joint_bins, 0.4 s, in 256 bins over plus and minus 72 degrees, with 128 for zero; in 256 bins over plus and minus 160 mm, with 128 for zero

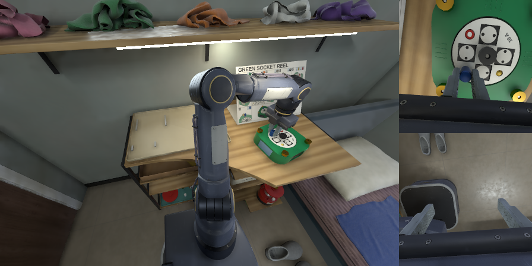R joints -12 -5 -24 109 -23 72 -5, 328 -349 841, 0 0 -100, 0 -100 0, 110. L joints 75 10 62 91 -29 74 5, 404 425 864, 11 3 -99, 25 -97 0, 19. Torso joints 295. Base. Head 78 47. Camera -13 78 1309, 14 67 -73, 98 -20 0

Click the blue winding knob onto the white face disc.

128 128 128 128 128 128 128 255 128 128 128 127 128 129 128 0 128 128 128 128 128 128
